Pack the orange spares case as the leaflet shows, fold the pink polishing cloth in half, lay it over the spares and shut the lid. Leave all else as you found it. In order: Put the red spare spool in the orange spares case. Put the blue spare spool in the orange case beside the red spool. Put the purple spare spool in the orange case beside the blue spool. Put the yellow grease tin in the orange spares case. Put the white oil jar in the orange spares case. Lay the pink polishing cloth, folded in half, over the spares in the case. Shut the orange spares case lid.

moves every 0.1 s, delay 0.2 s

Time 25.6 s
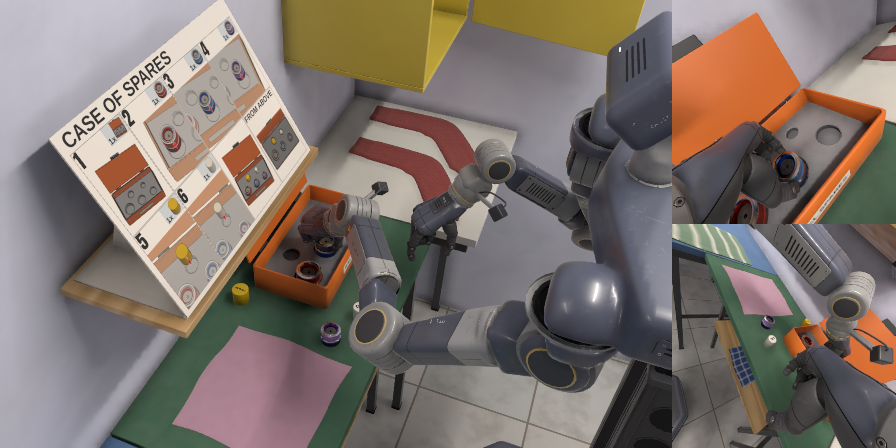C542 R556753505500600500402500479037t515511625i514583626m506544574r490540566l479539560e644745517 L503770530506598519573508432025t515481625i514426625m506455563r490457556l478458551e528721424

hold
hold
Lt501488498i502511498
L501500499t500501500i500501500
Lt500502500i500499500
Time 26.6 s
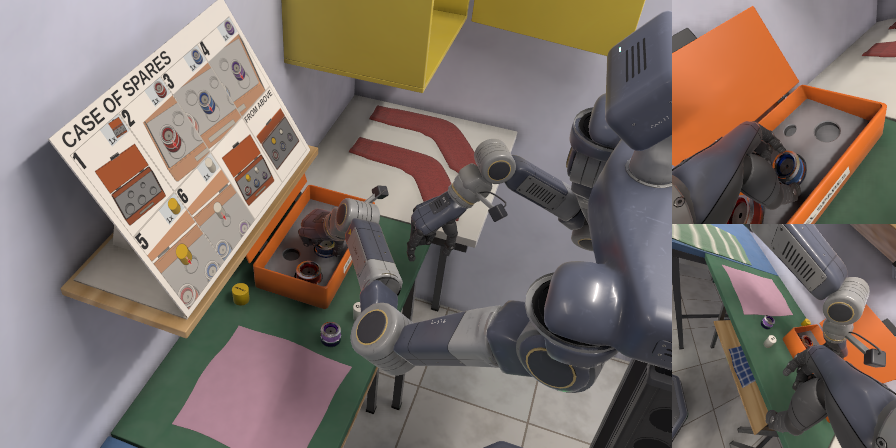C542 R556753505500600500402500479037t515511625i514583626m506544574r490540566l479539560e644745517 L503771530506598518573508432030t515485625i515423625m506455563r490457556l478458551e528721424

Lm500500506r500501503l501503504
Lm500500505r500499505l501502505
Ll500500503
Lr500499503l500499503
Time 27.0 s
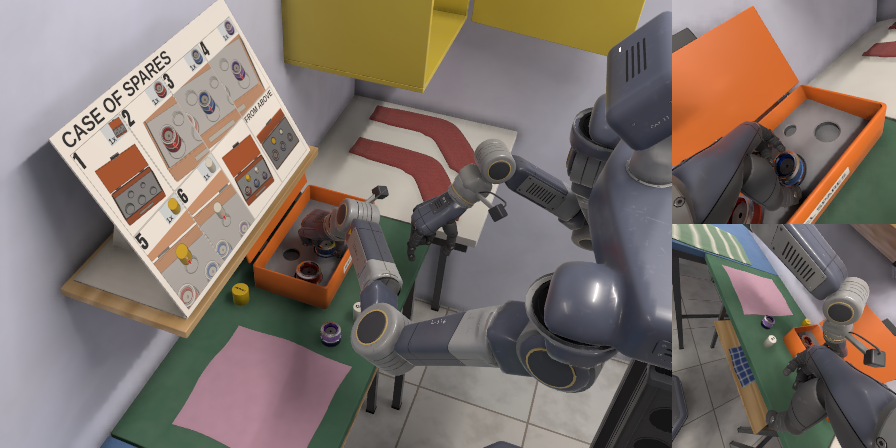C542 R556753505500600500402500479037t515511625i514583626m506544574r490540566l479539560e644745517 L503771530506598519573508432035t515488625i515419625m506457571r490459560l478460555e528721424

Lm500500501r500500502
hold
L500495498r500501501l501501501e496495500
L500489498r500501501
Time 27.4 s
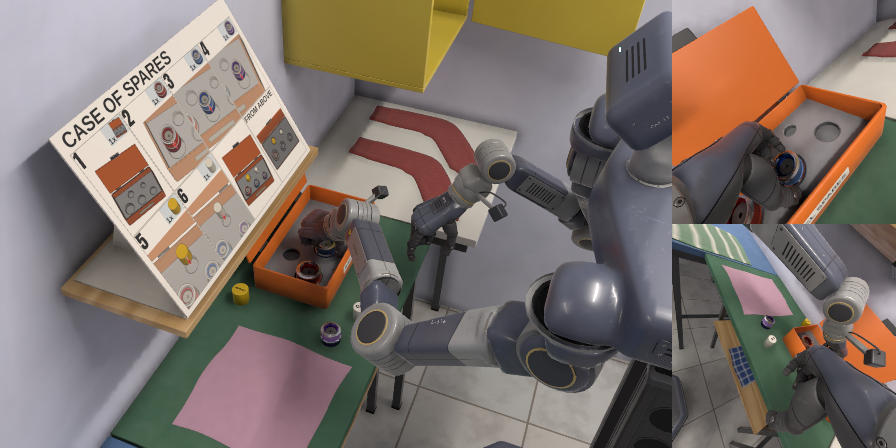C542 R556753505500600500402500479037t515511625i514583626m506544574r490540566l479539560e644745517 L503771530506598519573508432035t515488625i515419625m506457574r490459565l478460559e528721424

L499484497t500508500i500491500
L499484494t500509500
L496483484499500500500
L492483471498499500500
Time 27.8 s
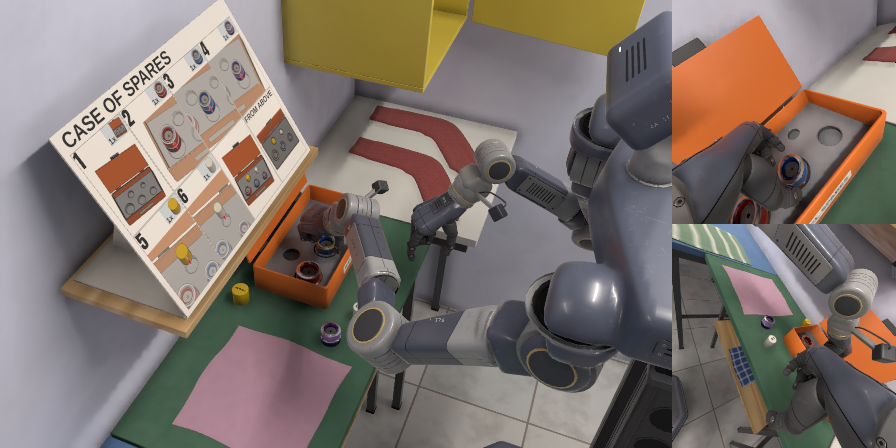C542 R556753505500600500402500479037t515511625i514583626m506544574r490540566l479539560e644745517 L502766529506598519573509432045t515494625i515412626m506457574r490460566l479461560e526719423

L490485459498499500500
L490488452498499500500e490507461
R498500497 L490490449497499501500
R493501494501502500500 L490492448497499501500
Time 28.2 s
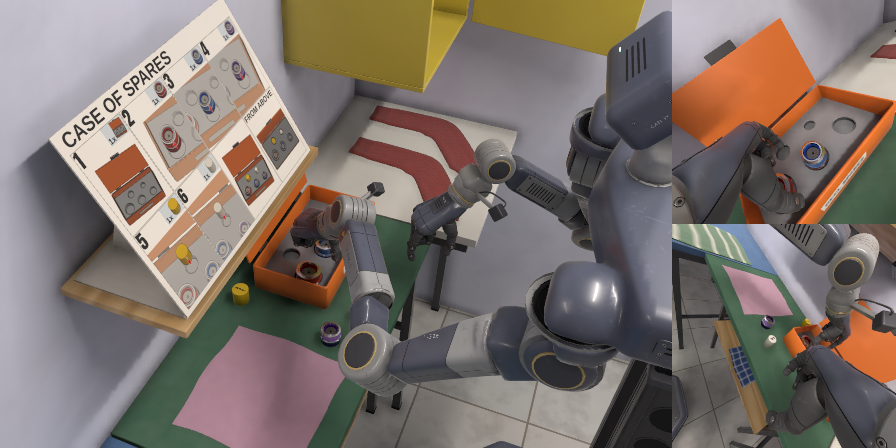C542 R556753505500600500402500479037t515511625i514583626m506544574r490540566l479539560e644745517 L498759513505599516574507433049t515497625i515410625m506457574r490460566l479461560e522722409

R484504489500504500500 L491494448497499500500
R473506482500507500500 L491496448497499500500e502506460
R466507477500509500500 L491496448497499500500
R463508474501510500500e460505502 L491497449497499500500
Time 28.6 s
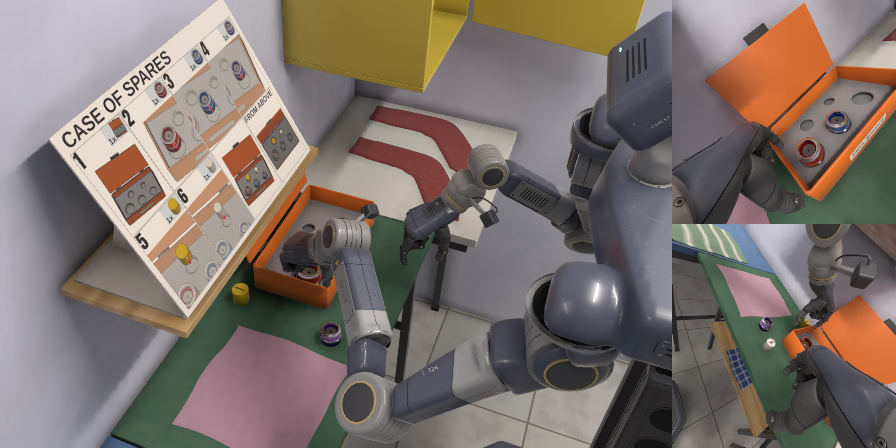C542 R551755502500600500402500483037t515511625i514583626m506544574r490540566l479539560e640747517 L494757494504599513575506434049t515497625i515410625m506457574r490460566l479461560e522725395

R462509473501510501500e458499510 L492497450497498500500
R461509474500510501500e456496511 L493497451496498501500
R460508474500510501500e453493509 L493497450496499501500
R459508474500510501500e451489506 L492497449497499500500
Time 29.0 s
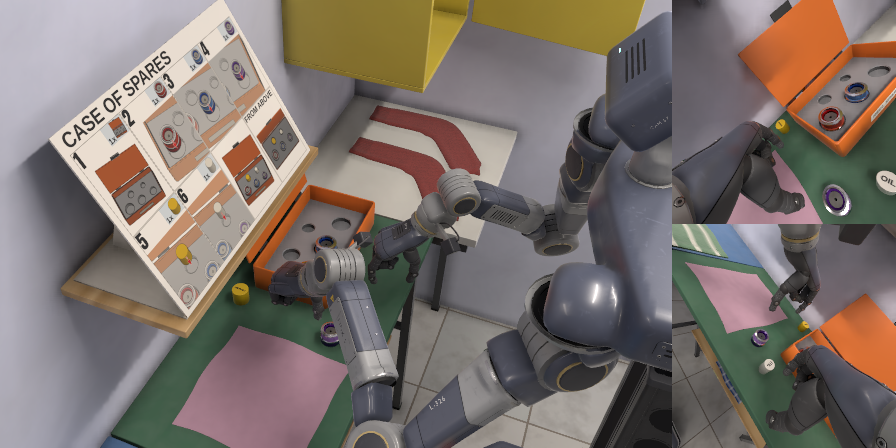C542 R532759489501600500400501499037t515511625i514583626m506544574r490540566l479539560e618748518 L490755469502600508577504436049t515497625i515410625m506457574r490460566l479461560e527729374

R459508473500510501500e451487501 L492498449497499500500
R461508474500510501500e453487496 L492498449497499501500
R465507477500509501500e459487493 L492498449497499501500
R474504484500507502500 L492497450497499500500
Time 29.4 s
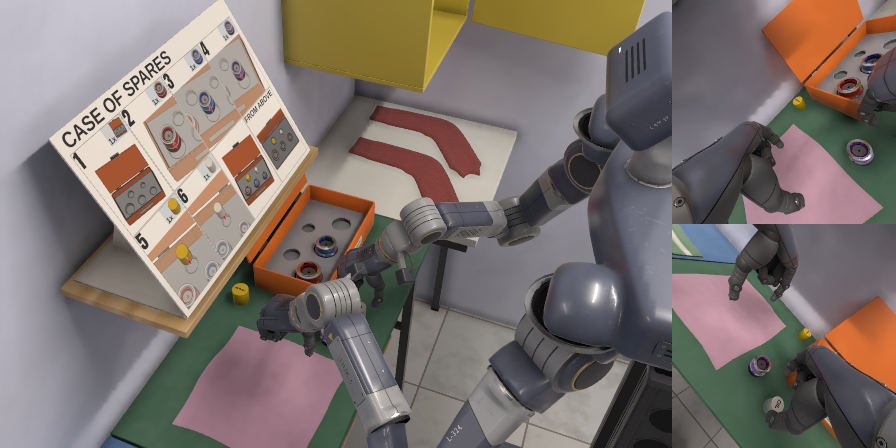C542 R516763479501600500401501512037t515511625i514583626m506544574r490540566l479539560e601745520 L486755449501600505578502437049t515497625i515410625m506457574r490460566l479461560e533730363

R484502490500505502500 L493497456497499500500
R492501495 L496498467e512497483
R497500499 L498498479499499500500e507496488
R500500501500500500500 L499499489499499500500
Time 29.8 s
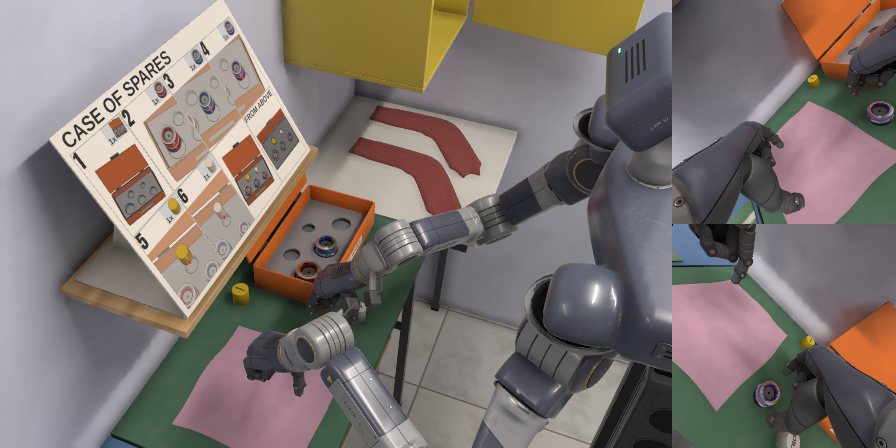C542 R506765472500600500402500521037t515511625i514583626m506544574r490540566l479539560e588740517 L482754428500600501579500439049t515497625i515410625m506457574r490460566l479461560e542730351

L500499495
hold
hold
hold
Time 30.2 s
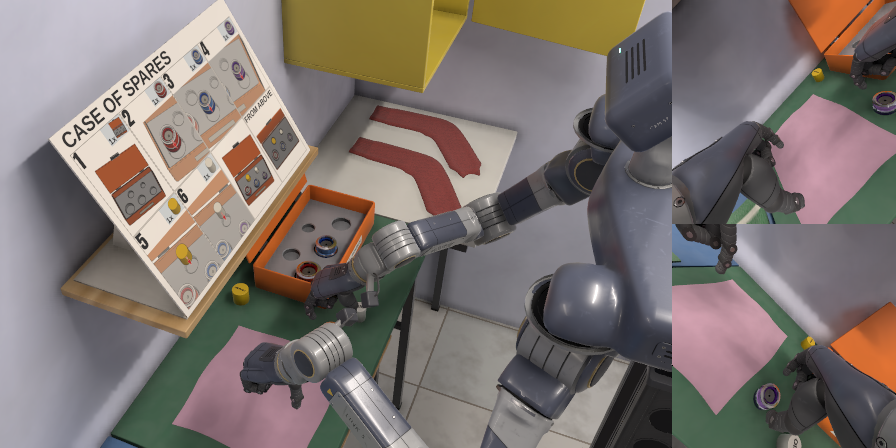C542 R505765472500600500402500521037t515511625i514583626m506544574r490540566l479539560e587740516 L482754424501600500579500439049t515497625i515410625m506457574r490460566l479461560e545729347

hold
hold
L501500502
R502499501
L502499502
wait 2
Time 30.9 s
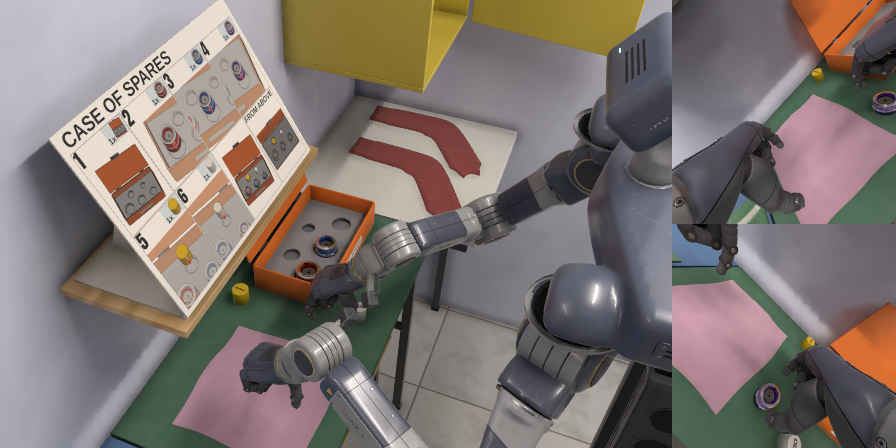C542 R506765472500600500402500521037t515511625i514583626m506544574r490540566l479539560e587740516 L482754424501600500579500439049t515497625i515410625m506457574r490460566l479461560e544729348

R501504500t500501500i501499500
R501510500t500502500i501498500
R501517501t500509499i501491499m500500499r500500498l500500499
R501521501t500501500i500499500m500500501r500500499l501500500
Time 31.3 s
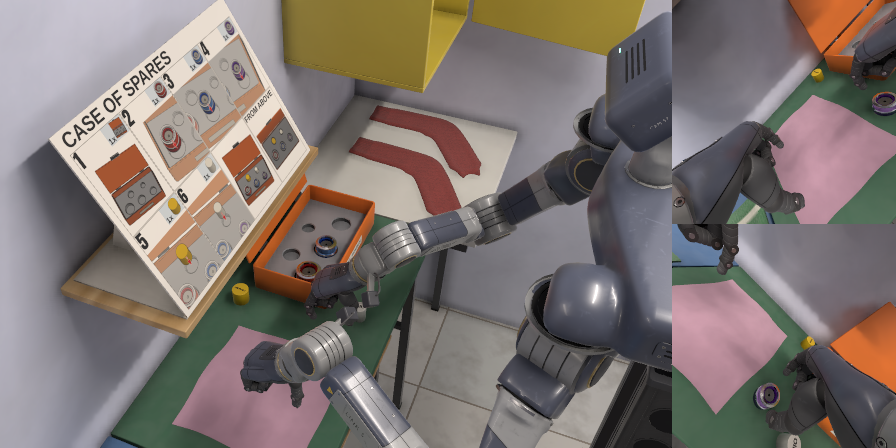C542 R506766472500600501402500521037t515511625i515583626m506544574r490540566l479539560e587740516 L482754424501600500579500439049t515497625i515410625m506457574r490460566l479461560e544729348

R501519501t500509499i500491499m500500499r500500499l500500499
R501513500499501501500t500499500i500501500m500500501r500500501l500500501
R501506500t500499500i500501500
R501501500500500500500
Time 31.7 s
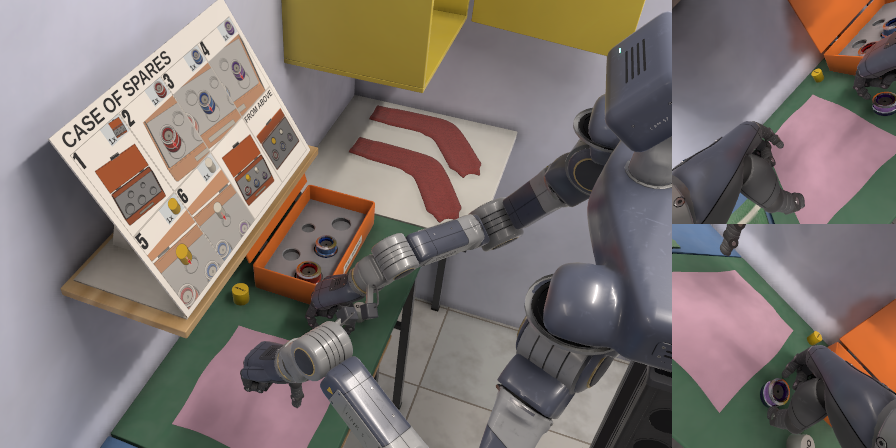C542 R506774473500600500402500521029t515516624i515578625m506544574r490540565l479539559e591743515 L482754424501600500579500439049t515497625i515410625m506457574r490460566l479461560e544729348

hold
Rt500504500i500496500l501500500
Rt500505500i500495500
Ri500495500
